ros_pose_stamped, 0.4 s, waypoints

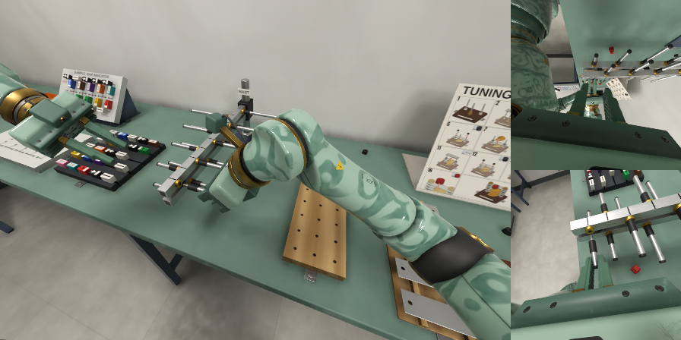R 416 189 142, 2 70 -72, 100 -4 -1, 9. L 410 375 208, 12 -82 -56, 97 -4 26, 28. Base. Head 17 43. Camera 212 25 431, 70 22 -68, 29 -96 0
right_pose: {position: {x: 0.4163, y: 0.1894, z: 0.1424}, orientation: {x: -0.670, y: -0.640, z: -0.269, w: 0.264}}
right_gripper: {position: 0.0091}
left_pose: {position: {x: 0.4097, y: 0.3755, z: 0.2079}, orientation: {x: 0.676, y: 0.569, z: -0.247, w: 0.399}}
left_gripper: {position: 0.0281}
base: {forward: 0.0000, left: 0.0000, turn_left: 0.000}
head: {pan: 0.299, tilt: 0.750}

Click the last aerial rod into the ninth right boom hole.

right_pose: {position: {x: 0.4163, y: 0.2089, z: 0.1414}, orientation: {x: -0.670, y: -0.640, z: -0.269, w: 0.264}}
right_gripper: {position: 0.0000}
left_pose: {position: {x: 0.4097, y: 0.3755, z: 0.2080}, orientation: {x: 0.676, y: 0.569, z: -0.247, w: 0.399}}
